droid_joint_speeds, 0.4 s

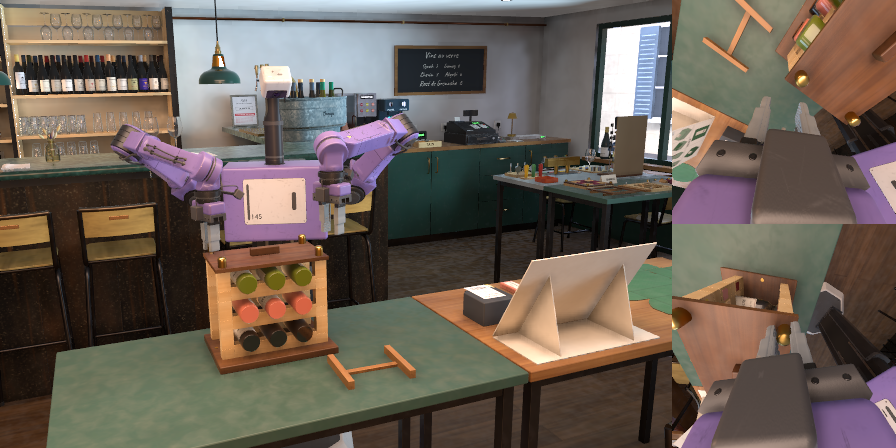R joints 140 38 52 108 98 93 -103, 457 -158 1087, 0 0 -100, -78 -62 0, 21. L joints 141 33 51 94 -18 -101 30, 500 170 1135, -1 0 -100, -71 -71 0, 38. Torso joints 761. Base. Camera 2091 110 1507, -97 4 -22, 5 100 -2

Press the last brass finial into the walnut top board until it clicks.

[-0.02, 0.00, -0.01, 0.00, -0.01, -0.03, 0.01, 1.00, 0.00, 0.00, 0.00, -0.01, 0.00, 0.00, 0.00, 0.60, 0.000, 0.000, 0.000, 0.000]
